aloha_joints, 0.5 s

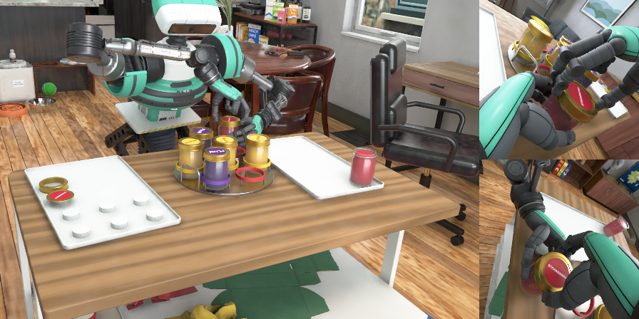R joints 143 45 -109 132 90 -48 38, 420 -1 100, 1 1 -100, 60 80 1, 65, tips 16 7 124, 23 87 126, 5 87 125, -10 43 56, -22 41 51. L joints 37 60 -40 129 109 -24 28, 421 1 53, -33 -91 -25, -94 34 -2, 59, tips 15 -10 124, 21 -83 126, 4 -84 125, -13 -84 121, -27 -79 109. Torso joints 119. Base. Camera 1612 -965 580, -71 60 -37, 63 77 6
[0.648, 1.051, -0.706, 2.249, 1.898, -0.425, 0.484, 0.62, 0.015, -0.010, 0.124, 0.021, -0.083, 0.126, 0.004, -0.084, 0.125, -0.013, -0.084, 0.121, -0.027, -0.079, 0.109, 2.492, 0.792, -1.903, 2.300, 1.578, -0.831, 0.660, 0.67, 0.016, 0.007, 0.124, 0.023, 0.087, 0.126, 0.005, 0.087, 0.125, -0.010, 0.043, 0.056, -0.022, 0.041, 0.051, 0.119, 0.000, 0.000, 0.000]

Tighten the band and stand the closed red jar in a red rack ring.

[0.643, 1.048, -0.710, 2.243, 1.899, -0.425, 0.480, 0.46, 0.016, -0.051, 0.114, 0.021, -0.060, 0.122, 0.004, -0.069, 0.121, -0.012, -0.078, 0.121, -0.028, -0.079, 0.109, 2.581, 0.493, -1.871, 2.310, 1.400, -1.316, 1.789, 0.52, 0.017, 0.031, 0.122, 0.022, 0.077, 0.126, 0.005, 0.075, 0.123, -0.010, 0.043, 0.056, -0.021, 0.041, 0.052, 0.120, 0.000, 0.000, 0.000]
